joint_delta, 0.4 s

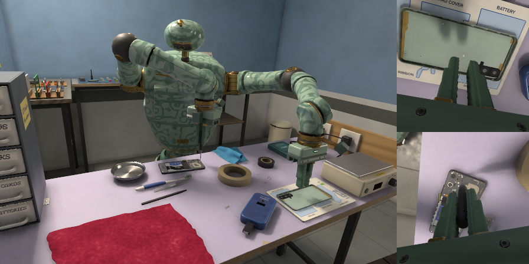R joints 139 -2 -113 94 -83 80 101, 476 59 94, 1 -1 -100, 65 76 0, 11. L joints 126 35 -124 61 -94 86 17, 695 342 53, 8 1 -100, 39 -92 2, 12. Torso joints 139. Base. Camera 1282 -34 419, -94 9 -34, 8 100 5

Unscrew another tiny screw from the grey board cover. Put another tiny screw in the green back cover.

R495500497503497494504489 L499499500498500500499500 B500500500
